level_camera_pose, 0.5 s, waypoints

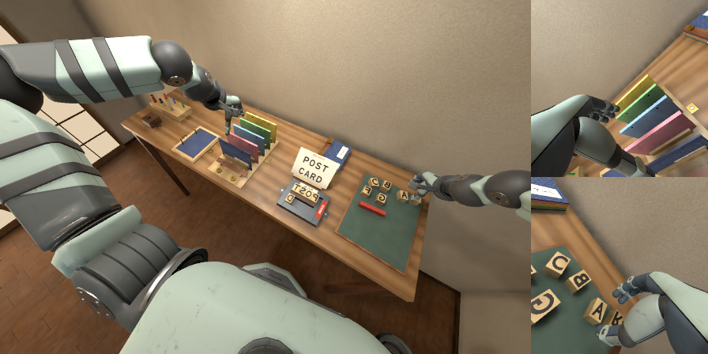R 483 514 274, 0 100 0, 49 0 87, 43, tips 12 12 104, 20 67 105, 5 68 106, -8 34 55. L -100 386 459, 0 100 0, -37 0 -93, 81, tips 13 10 103, 18 -89 104, 3 -89 105, -11 -90 102. Base. Camera 592, 0 84 54, 100 0 0
R621629318500600500549500587043t500500500i500500500m500500500r500500500 L475597365500600500463500407081t500500500i500500500m500500500r500500500 B500500500

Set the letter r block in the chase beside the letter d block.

R633631319500600500549500587043
